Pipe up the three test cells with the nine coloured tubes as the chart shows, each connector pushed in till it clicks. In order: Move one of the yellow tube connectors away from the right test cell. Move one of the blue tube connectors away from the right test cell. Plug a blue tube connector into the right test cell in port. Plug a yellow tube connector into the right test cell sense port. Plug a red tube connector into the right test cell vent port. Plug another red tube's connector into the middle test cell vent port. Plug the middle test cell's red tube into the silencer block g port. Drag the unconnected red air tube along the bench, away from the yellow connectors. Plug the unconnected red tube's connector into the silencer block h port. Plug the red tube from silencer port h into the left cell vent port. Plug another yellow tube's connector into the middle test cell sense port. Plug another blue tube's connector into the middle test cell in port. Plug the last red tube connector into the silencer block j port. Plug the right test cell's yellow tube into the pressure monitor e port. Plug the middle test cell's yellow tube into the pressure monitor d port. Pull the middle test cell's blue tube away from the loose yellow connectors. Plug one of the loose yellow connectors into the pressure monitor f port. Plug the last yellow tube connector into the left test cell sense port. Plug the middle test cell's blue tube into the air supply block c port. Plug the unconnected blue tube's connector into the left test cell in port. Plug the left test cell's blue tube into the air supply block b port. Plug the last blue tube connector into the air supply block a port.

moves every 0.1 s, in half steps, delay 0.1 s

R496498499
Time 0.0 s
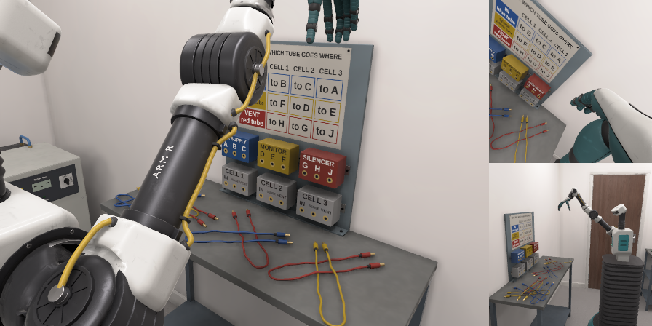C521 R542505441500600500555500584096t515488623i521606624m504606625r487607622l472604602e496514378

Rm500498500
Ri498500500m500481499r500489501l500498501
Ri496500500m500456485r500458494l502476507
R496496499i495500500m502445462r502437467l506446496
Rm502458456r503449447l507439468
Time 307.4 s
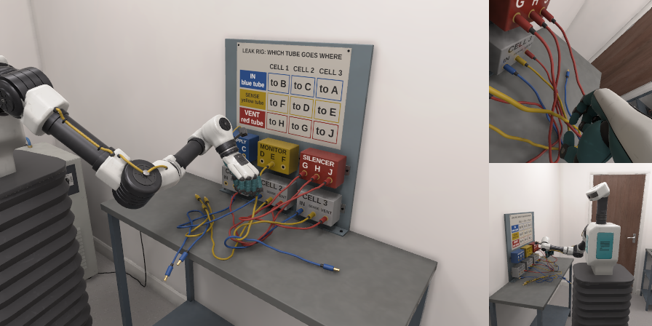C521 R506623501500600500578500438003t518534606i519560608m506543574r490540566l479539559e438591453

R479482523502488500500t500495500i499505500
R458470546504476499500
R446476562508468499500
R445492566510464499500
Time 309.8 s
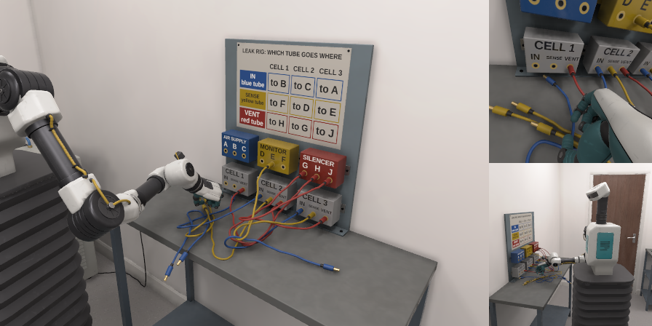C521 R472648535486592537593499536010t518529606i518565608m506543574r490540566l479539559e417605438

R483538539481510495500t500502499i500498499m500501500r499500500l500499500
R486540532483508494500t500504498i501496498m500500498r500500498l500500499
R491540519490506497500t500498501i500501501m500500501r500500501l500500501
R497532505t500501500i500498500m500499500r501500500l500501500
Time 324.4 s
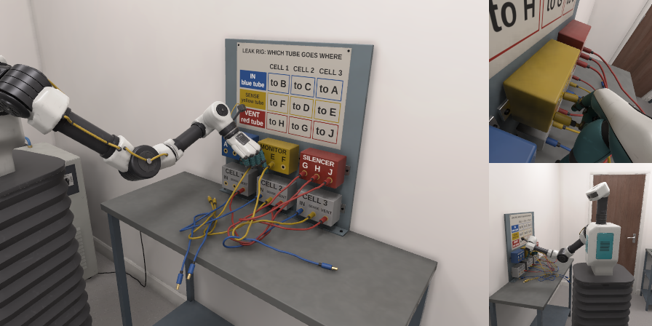C521 R513613543521594527576502435058t515494624i515590627m507544574r490541566l478539560e429593492

R424452503496492501500t500513500i500492499
R397494512496490501500t500513500i500489500
R399536512496488501500t500513500i500488500
R414572504494488503500t500511500i500488500
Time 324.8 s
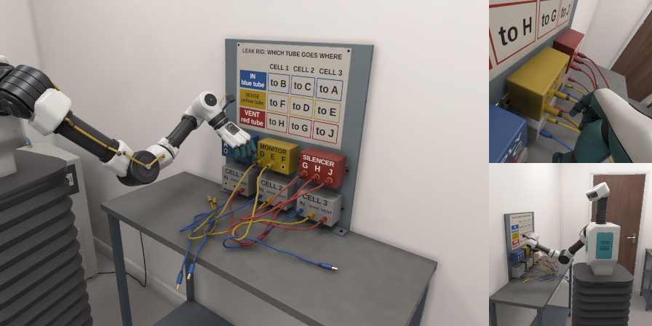C521 R497609543520595525580499440032t515513624i515578625m507544574r490541566l478539560e422601490

R433590497496488503500t500509500i500488500
R447598493497490505500t500509500i500493500
R454596490496490503500t500509500i500495500
R463586493498492502500t500501499i500496499
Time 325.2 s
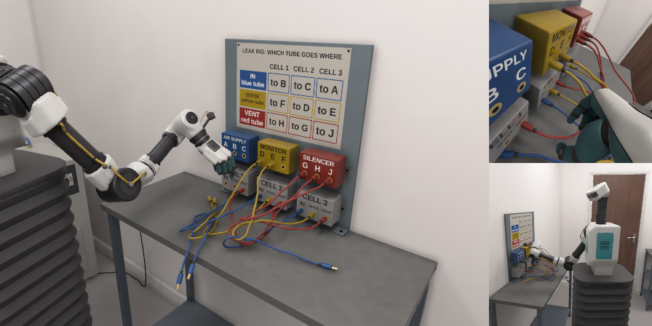C521 R486626543516596524584500445017t515523624i515568626m507544574r490541566l478539560e411610483

R475574495498494502500t500506499i501489498m500500499r500500498l500500498
R488550498t500501500i500498500m499500501r500499500l501500500
R494524499t501508499i501494499m500500499r500500499l501500499
R496504501t500501501i499504501m500500501r500500501l500500501
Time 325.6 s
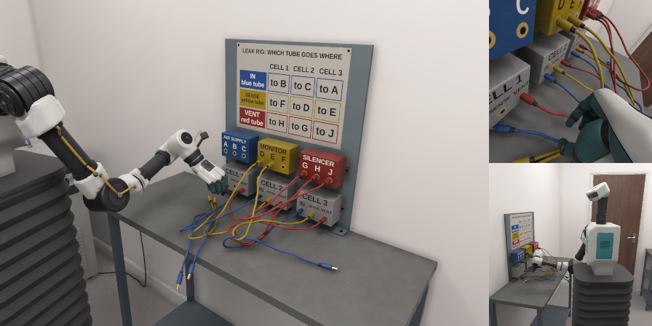C521 R482640542514596523586500448010t515528624i516562625m506544574r490540566l479539559e406613480

Rt500503499i500498499
Rt499498501i499504501
hold
hold
R498496502
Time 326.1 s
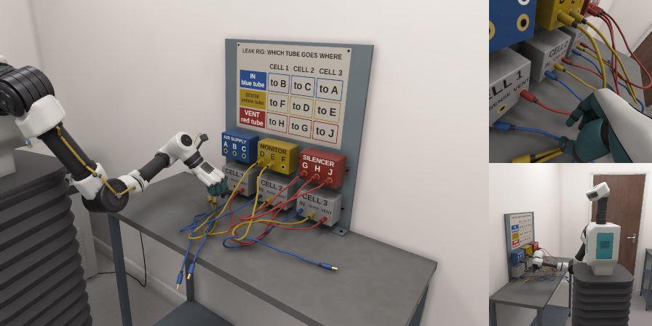C521 R482641542514596523586500448010t515529625i515564625m507544574r490540566l478539560e406613480

R498494502
hold
hold
hold
R501520510t500505499i500497499
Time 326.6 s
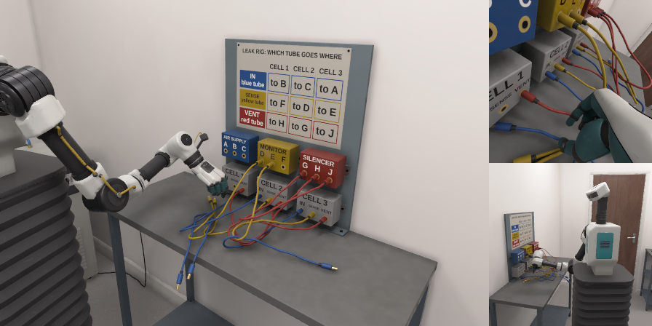C521 R482640542514596523586500448010t515529625i515564625m507544574r490540566l478539560e406613480

R505544520t501509498i501493498m500500498r500500498l501500498
R509554521502498500500t500504499i500498499m499500500r500500499l501500500
R512548516t501505499i501496499m500500499r500500499l501500499
R509542509t501507498i501493498m500500497r500500497l500500497
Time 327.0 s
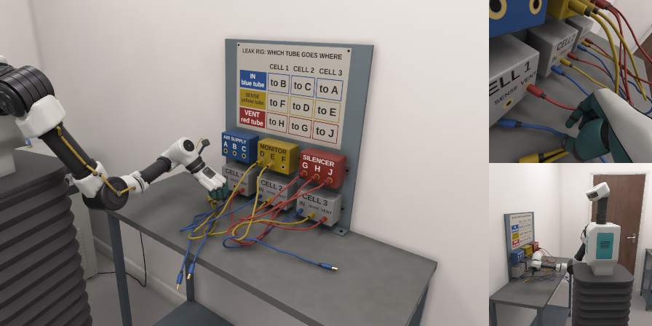C521 R483649545514596524586500449002t515535623i516560624m506544573r490540565l479539559e406612484

R503532504t501509497i502491497l500500497
R496518501t499494502i499505502m500500502r500500502l500500502
R496504499t499491503i498508503m500500502r500500502l500500502
Rt499490503i498509503m500500502r500500502
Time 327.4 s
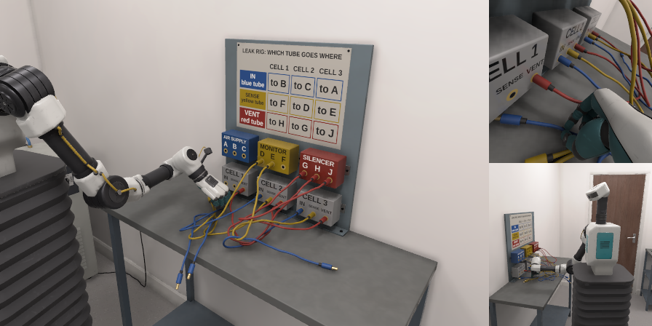C521 R484655547514596524586500449000t516537623i516558624m506543572r490540564l479539558e405612484

Rt500496501i500503501m500500501r500500501l500500501
Rt500500499
Rt500501499i500499499
Rt500505499i500495499
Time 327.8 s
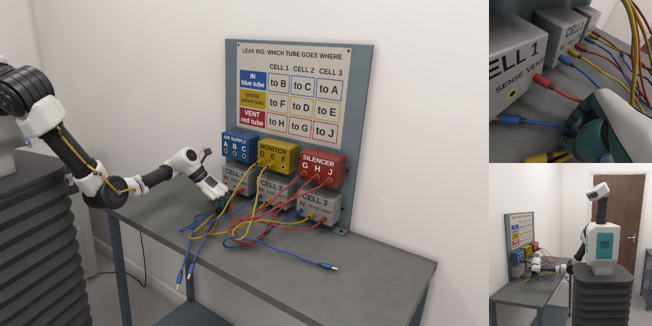C521 R484655546514596524586500449007t515531624i516563626m506544574r490540566l478539559e405612484

Rt500505500i500494500
Ri500496500
Rt500503500i501495500
Rt500504500i501495500
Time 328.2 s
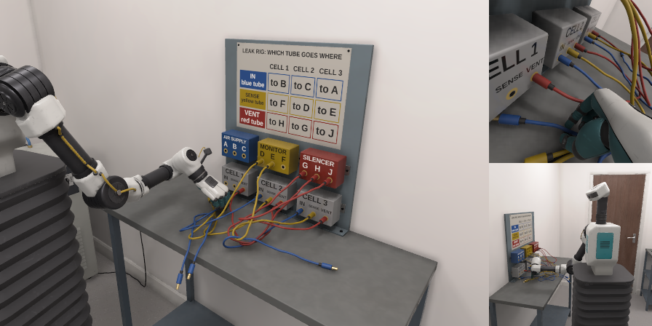C521 R484655546514596524586500449000t515536624i516558626m506544574r490540566l478539559e405612484

Rt500504500i501495500
Rt500504500i501495499
Rt500505500i501494499
Rt500506500
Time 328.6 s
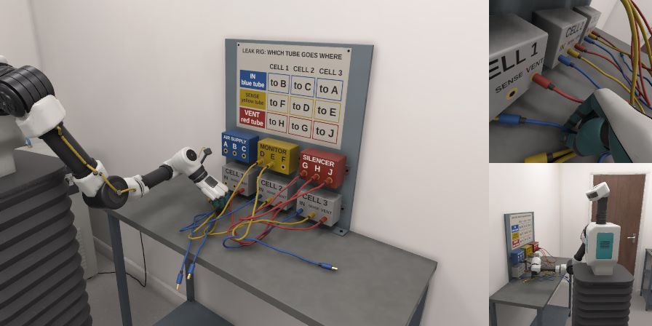C521 R484655546514596524586500449000t515538625i517554626m506544574r490540566l478539559e405612484

Rt500507499i501493498
Rt500510497i501491497
Rt501517493i502482493m500500497r500500497l501500498
Rt502524490i504474489
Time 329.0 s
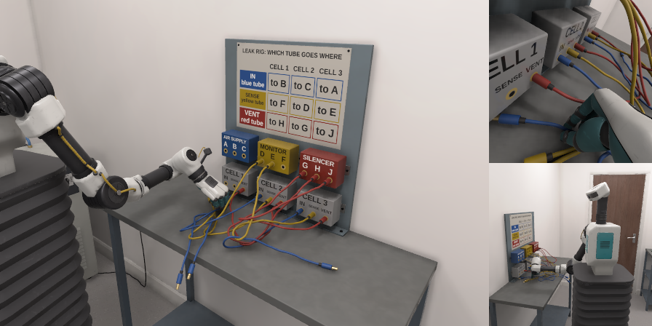C521 R484655546514596524586500449000t515539625i516555627m506544574r490540566l478539559e405612484

Rt503525490i505474489m500500497r500500497l501500497
Rm500500497r500500497l501500497
Rm500500497r500500497
Rm500500497r500500497l500500498
